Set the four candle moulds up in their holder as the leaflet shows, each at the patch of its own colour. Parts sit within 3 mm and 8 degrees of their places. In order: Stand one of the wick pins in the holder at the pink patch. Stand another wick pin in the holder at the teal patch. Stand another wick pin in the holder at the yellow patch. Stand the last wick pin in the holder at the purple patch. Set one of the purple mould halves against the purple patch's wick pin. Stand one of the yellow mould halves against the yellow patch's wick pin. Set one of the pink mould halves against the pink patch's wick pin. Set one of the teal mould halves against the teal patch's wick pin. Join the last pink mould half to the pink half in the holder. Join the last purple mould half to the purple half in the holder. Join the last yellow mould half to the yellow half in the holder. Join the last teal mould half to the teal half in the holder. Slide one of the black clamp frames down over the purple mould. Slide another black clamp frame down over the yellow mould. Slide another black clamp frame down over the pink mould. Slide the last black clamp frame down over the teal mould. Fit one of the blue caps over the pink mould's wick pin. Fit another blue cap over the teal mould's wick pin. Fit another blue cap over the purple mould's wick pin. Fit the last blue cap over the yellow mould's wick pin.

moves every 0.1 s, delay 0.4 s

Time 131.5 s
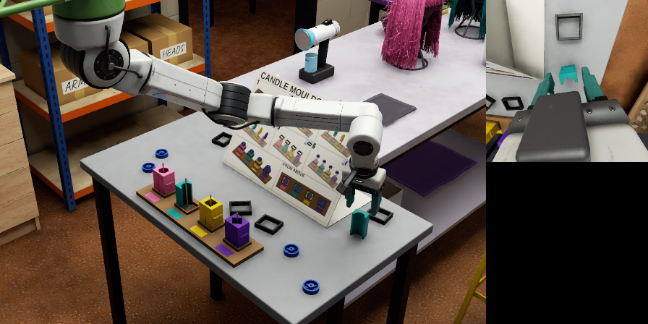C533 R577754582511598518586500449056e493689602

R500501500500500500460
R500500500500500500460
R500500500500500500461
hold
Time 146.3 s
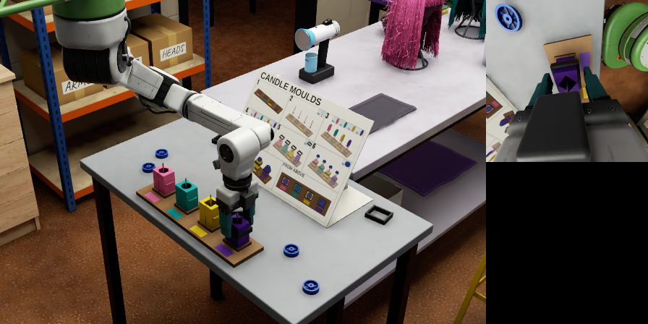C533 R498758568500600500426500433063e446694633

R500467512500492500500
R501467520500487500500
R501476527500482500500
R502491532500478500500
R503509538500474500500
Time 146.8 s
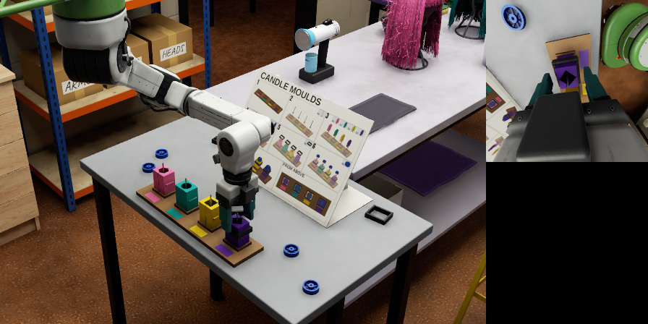C533 R498752569500600500427500432063e447693634

R503522541500472500500
R502530543500471500500
R502532541500472500500
R502529536500476500500
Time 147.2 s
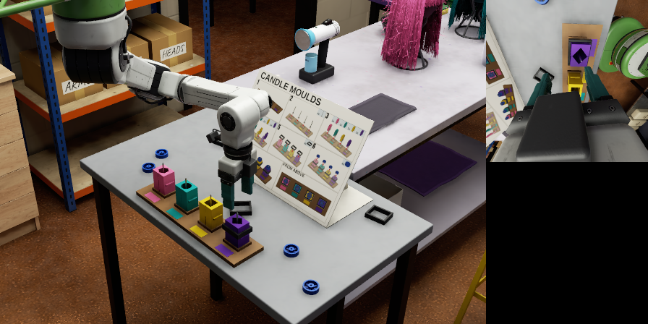C533 R498743579500600500445500416067e439690637

R502522528500481500500
R501514518501488500500
R500507510501493500500
R500503504
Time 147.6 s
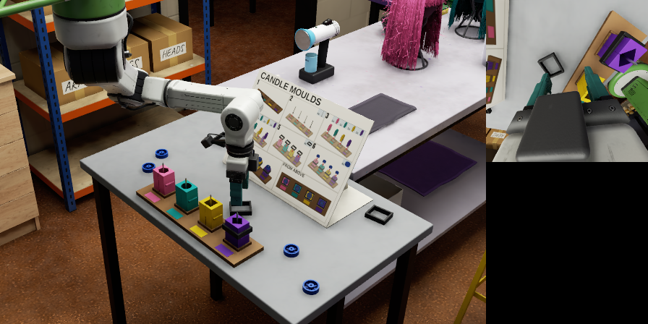C533 R500754597500600500484500401067e426695635

R500501502
R500500501500500500500
R500500500
hold
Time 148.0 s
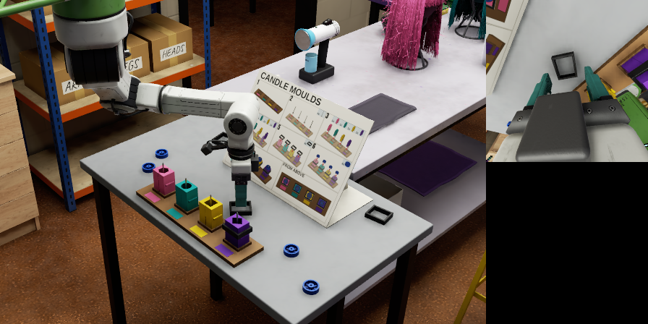C533 R500761605500600500504500400067e422697633

hold
hold
R500507500
R500515500500499500500
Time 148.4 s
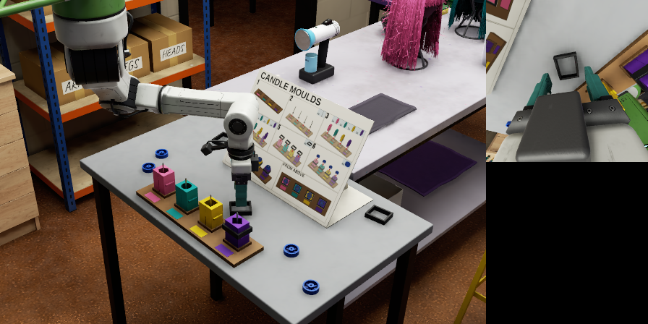C533 R500761606500600500504500400067e422697633

R500520500
R500520500500500500460
R500515500500500499460
R500509500500500500460
R499504499500500500500
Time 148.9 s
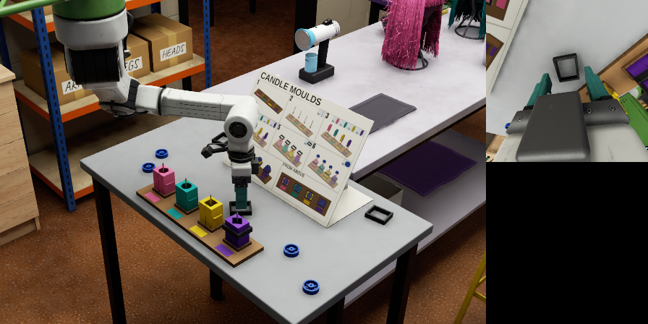C533 R500764606500600500505500400067e422699632

R500501499500500500460
R500500500500500500460
R500500500500500500490
R500500500500500500490e500497502
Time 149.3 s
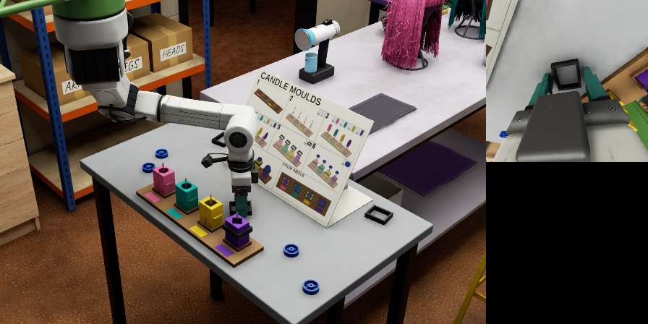C533 R500771606500600500505500400058e421701630

R500500500500500500490e501497502
hold
hold
hold
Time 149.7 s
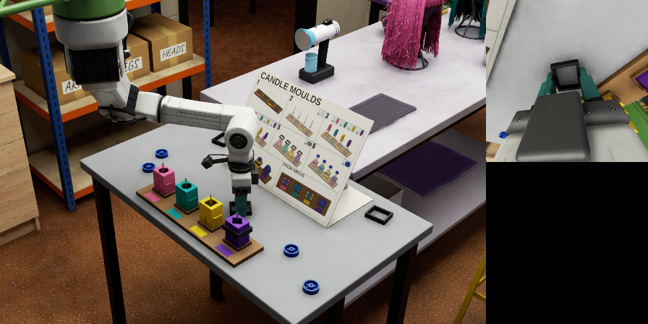C533 R500771606500600500505500400048e421701630

hold
R499486499500501500500
R497472497500504500500
R491457491500513500500
R484450484500522500500
R478448478500529500500
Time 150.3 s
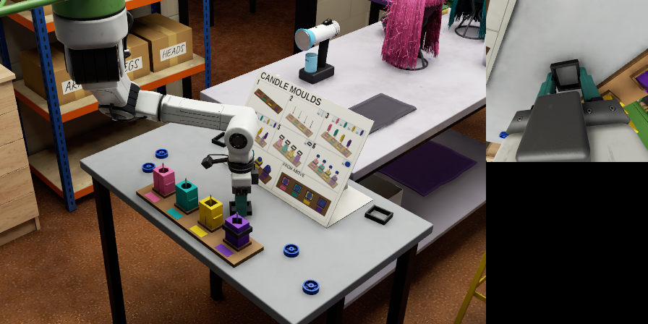C533 R500771606500600500505500400048e422700630

R474453475500533501500
R473466474500535501500
R475482475500534500500
R479502478500529500500
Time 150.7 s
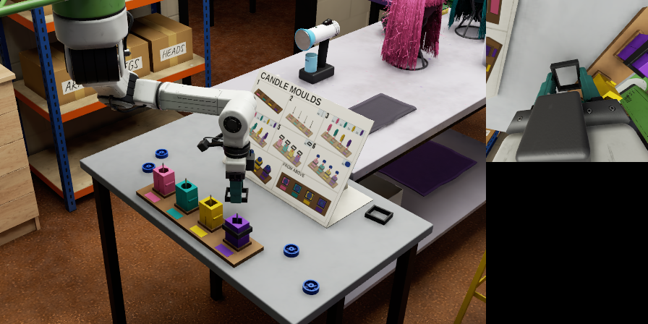C533 R497755602501600500488500401048e420693636

R484517483499522501500
R490520490499513501500
R495515495500506500500
R498509498
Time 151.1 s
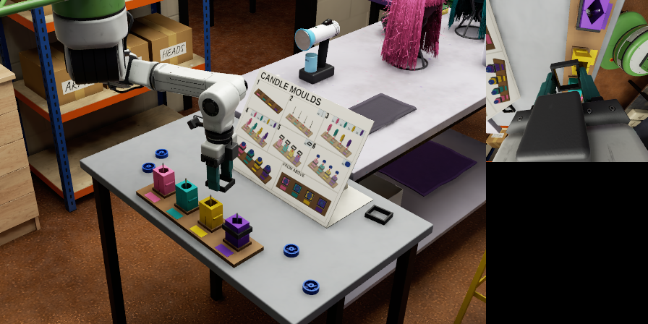C533 R486741592501600501443501418048e420683642

R500504499500501500500
R500501500
R500500500
hold
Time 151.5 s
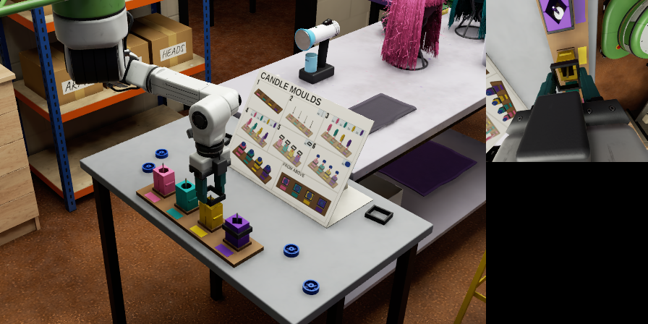C533 R481748587500600500426500433048e420683642

R500500500
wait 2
R500501500
R500503500
R500504500500501500500
R500505500
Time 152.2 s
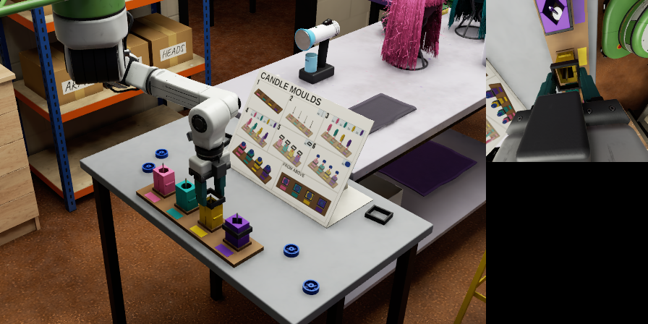C533 R481749587500600500426500433048e420684642

R500505500
R500505500
R500505500
R500505500
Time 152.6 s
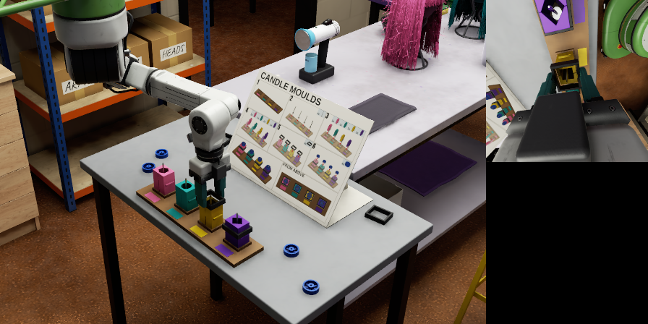C533 R481750587500600500425500434048e420684642

R500505500
R500506500
R500506499
R500505499
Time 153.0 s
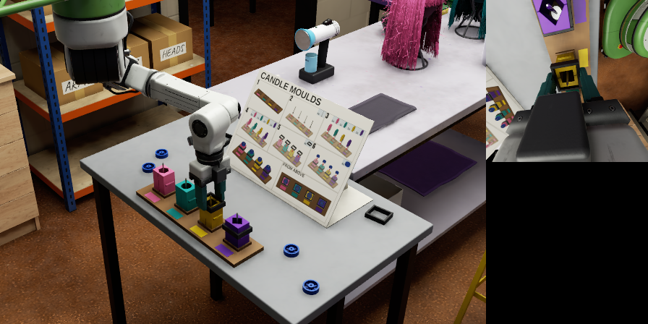C533 R481753587500600500425500434048e419684641

R500505500
R500505500
R499505500
R499505500
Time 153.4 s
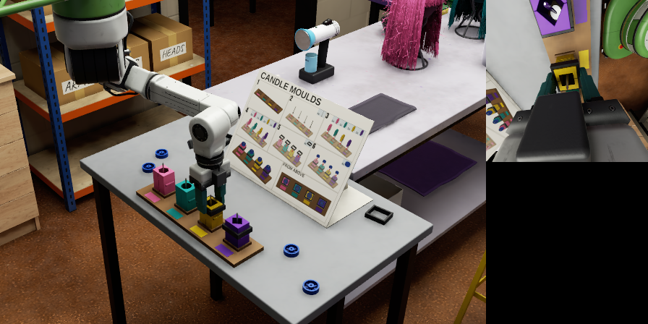C533 R481755587500600500425500434048e419685641

R500504500
hold
hold
R500500500
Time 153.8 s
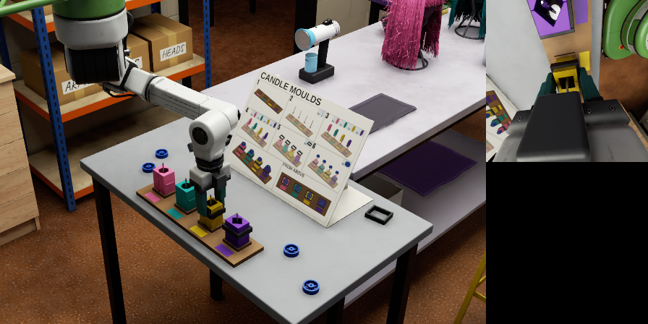C533 R481757587500600500425500434048e419686640

hold
hold
hold
R500500500500500500515
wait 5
R500495500
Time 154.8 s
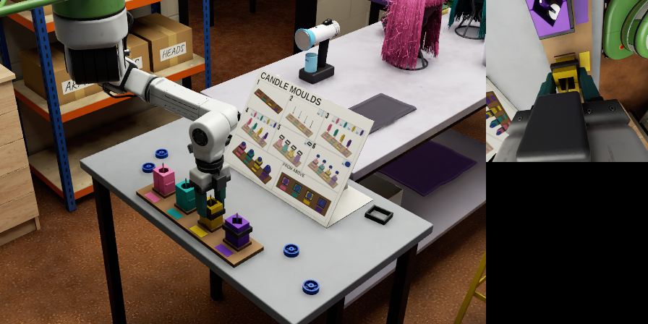C533 R481758587500600500425500434048e419686640

R500482501
R500471507500500500514
R501467519500499500500
R501470534500498500500
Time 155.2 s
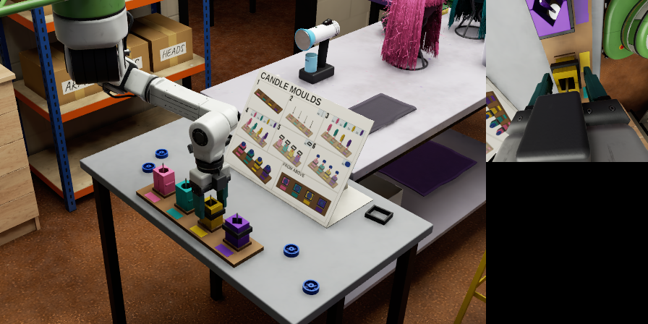C533 R481758587500600500425500434063e419686640

R502480549500497500500
R503490559500497500500
R504496564500497500500
R504498565500496500500
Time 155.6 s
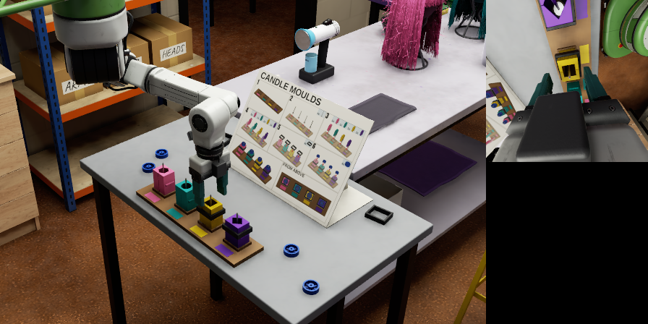C533 R481748591500600500425500433063e418681643

R504499565500496500500
R504499565500496500500
R504499566500496500500
R503499566501496500500
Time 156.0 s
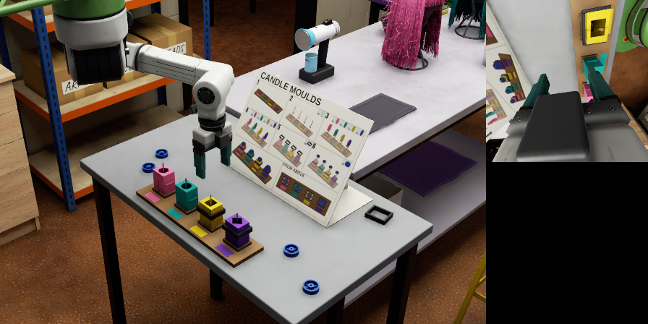C533 R482742614500600500428500430077e408670646

R503499565501497499500
R504500565501497499500
R504503565500496500500
R504510562500496500500e523501504
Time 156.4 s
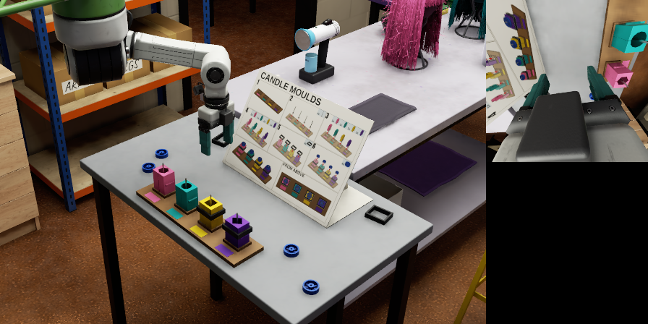C533 R484742641500600499432499426077e404666647

R504523557501497500500e527507502
R504533550501497500500e531514499
R503538540501498500500
R502534530
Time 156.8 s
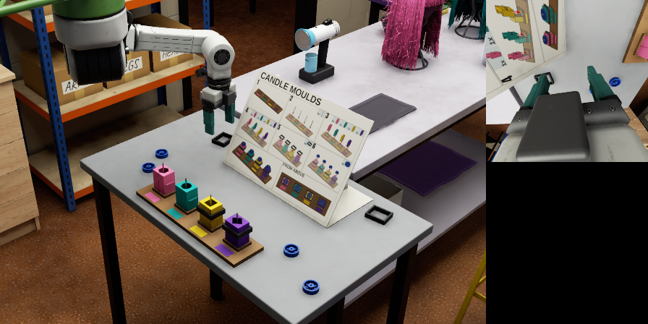C533 R485742669500600499436499423077e408665648

R502524518501499500500
R502514510
R501506504
R500502501
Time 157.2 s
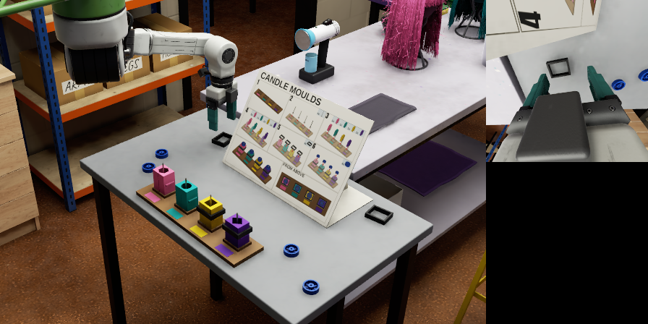C533 R486754690500600499440499420077e421670648

R500501500
hold
hold
hold
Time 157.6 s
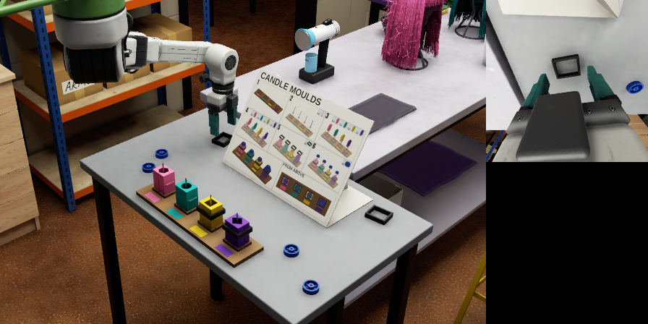C533 R487761696500600499440499420077e427674647

hold
R500507499
R500515500
R500520500
R500519500501500500460
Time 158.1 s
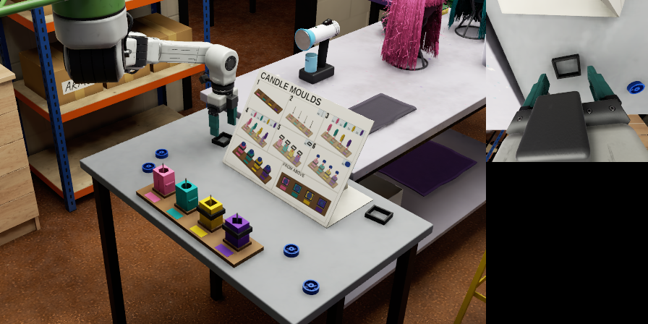C533 R487761696500600500440500420077e427674647

R500515499501500500460
R500510499500501500460
R500504500
hold
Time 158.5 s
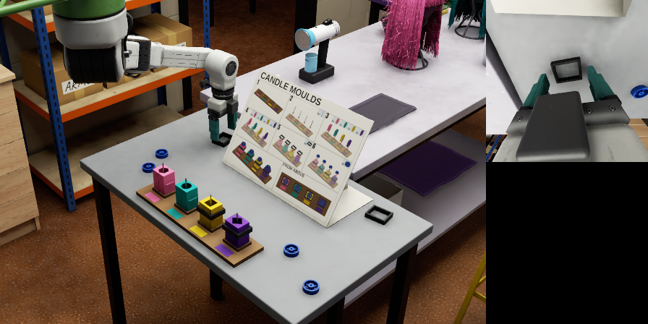C533 R487767696500600500440500420077e430677646

R500500500500500500460
R500500500500500500460
R500500500500500500490
R500500500500500500490
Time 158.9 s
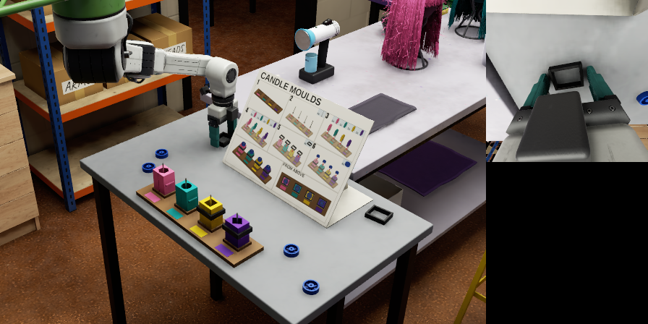C533 R487771696500600500440500420071e432679644

R499500500500500500490
hold
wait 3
R499488497500498500500
R496476493500496500500e477486507
